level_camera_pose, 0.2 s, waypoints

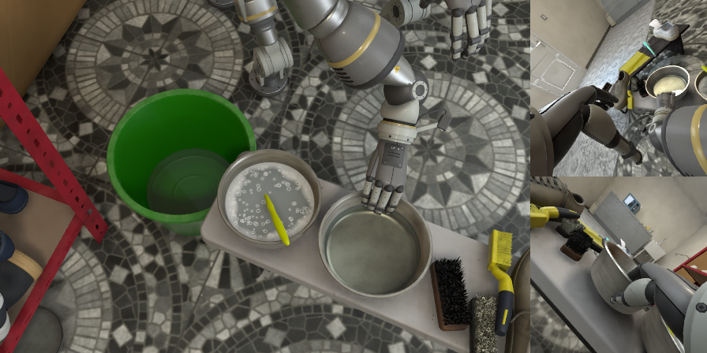R 193 1004 419, -12 93 -36, -18 -37 -91, 0, tips 13 39 105, 18 48 106, 2 48 105, -11 50 102, -22 57 91. L 240 718 571, 0 100 0, -39 0 92, 81, tips 13 10 103, 18 -89 104, 3 -89 105, -11 -90 102, -24 -88 86. Camera 1052, -1 90 43, 100 1 0
R548751355488593464482463409000t500500500i500500500m500500500r500500500l500500500 L560680393500600500461500592081t500500500i500500500m500500500r500500500l500500500

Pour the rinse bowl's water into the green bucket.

R547744355485591462480459411000t506542470i498475487m502488494r500497499 L560679393
